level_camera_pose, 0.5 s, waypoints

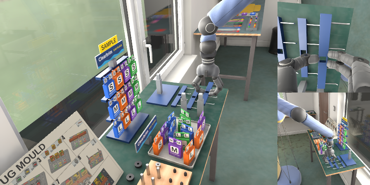R 290 648 1023, 1 100 -2, 89 -2 -45, 20, tips 0 -24 158, 15 19 160, -15 19 160. Base. Camera 692, -6 50 86, 99 13 0
R573662506501600498589498455020t500500500i500500500m500500500 B500500500

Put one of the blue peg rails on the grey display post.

R550649516502600497589497455006t500511495i500490496m500489494
